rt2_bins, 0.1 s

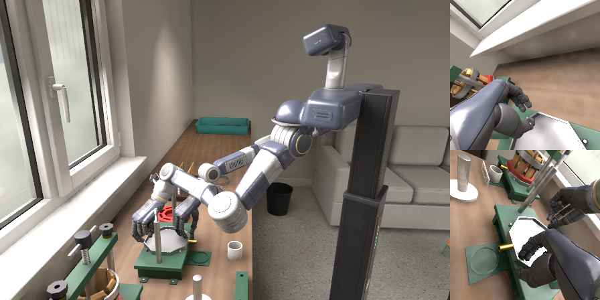R 405 348 82, -2 1 -100, 25 97 0, 18, tips 15 32 124, 23 65 125, 7 64 125, -10 40 64, -22 39 59. L 480 488 111, -3 1 -100, -25 -97 0, 18, tips 16 -29 124, 24 -62 125, 6 -62 126, -10 -41 64, -21 -39 59. Base. Camera -290 1072 735, 56 -77 -31, -81 -59 1

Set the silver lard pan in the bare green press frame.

0 128 128 128 128 128 128 204 128 128 128 128 128 128 128 128 128 128 128 129 128 128 128 128 128 128 128 128 128 212 128 128 128 128 128 128 128 128 128 128 128 129 128 128 128 128 128 128
